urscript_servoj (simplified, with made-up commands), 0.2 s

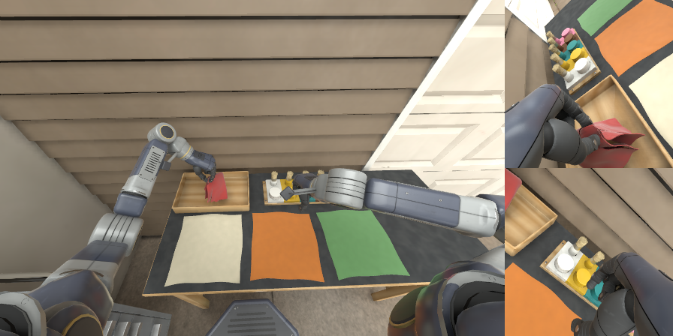R joints 59 87 -94 129 51 -74 70, 418 -165 205, 0 0 -100, 100 8 0, 29, tips 15 17 125, 15 77 125, 6 44 74, -10 40 66, -21 39 59. L joints 25 58 -39 59 70 -98 -74, 562 157 149, 0 1 -100, 1 100 1, 0, tips 15 -39 124, 16 -53 125, 7 -45 63, -10 -43 56, -22 -42 51. Torso joints 610. Base. Camera 115 -4 673, 70 -3 -72, -4 -100 0
right: servoj([1.0306, 1.5202, -1.6364, 2.2455, 0.8817, -1.2978, 1.2291])
right: rq_move(179)
right: set_thumb([0.015, 0.017, 0.125])
right: set_index([0.015, 0.077, 0.125])
right: set_middle([0.006, 0.044, 0.074])
right: set_ring([-0.010, 0.040, 0.066])
right: set_little([-0.021, 0.039, 0.059])
left: servoj([0.4355, 1.0075, -0.6786, 1.0222, 1.2242, -1.7110, -1.2832])
left: rq_move(255)
left: set_thumb([0.015, -0.039, 0.124])
left: set_index([0.016, -0.053, 0.125])
left: set_middle([0.007, -0.045, 0.063])
left: set_ring([-0.010, -0.043, 0.056])
left: set_little([-0.022, -0.042, 0.051])
set_torso([0.610])
set_base([0.000, 0.000, 0.0000])

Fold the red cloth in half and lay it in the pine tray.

right: rq_move(178)
right: set_thumb([0.015, 0.016, 0.125])
right: set_index([0.015, 0.077, 0.126])
right: set_little([-0.022, 0.039, 0.059])
left: servoj([0.4338, 1.0136, -0.6757, 1.0188, 1.2266, -1.7154, -1.2813])
left: set_thumb([0.016, -0.050, 0.119])
left: set_index([0.018, -0.044, 0.121])
left: set_ring([-0.010, -0.042, 0.057])
left: set_little([-0.021, -0.042, 0.051])
set_base([0.000, 0.000, -0.0001])
